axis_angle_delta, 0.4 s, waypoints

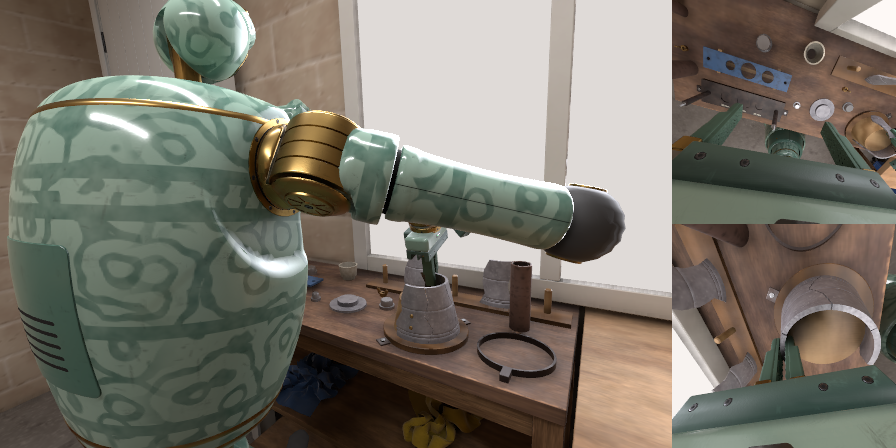R 436 -259 104, 21 -2 -98, -98 6 -21, 6. L 501 125 283, 0 0 -100, 0 -100 0, 110. Base. Camera -249 -481 371, 81 55 -19, 55 -83 -7

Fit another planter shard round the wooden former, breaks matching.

right position: -0.1 0.0 0.3; rotation: 0.12 0.94 -0.32 0.1; gripper: 3.2
left position: 0.0 0.0 0.0
base: 0.0 0.0 0.0
